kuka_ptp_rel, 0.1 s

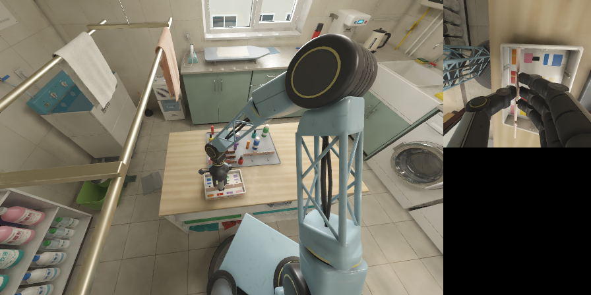R joints -33 40 31 122 -25 39 43, 283 417 74, -18 -17 -97, 75 61 -25, 0, tips 0 -11 175, 30 9 177, 0 10 178, -30 10 178. Torso joints 552. Base. Head 31 53. Camera 3 242 874, 51 31 -80, 51 -86 0

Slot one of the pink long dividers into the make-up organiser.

PTP_REL {A1 -0.09, A2 0.22, A3 -0.14, A4 -0.13, A5 -0.09, A6 -0.09, A7 0.00}
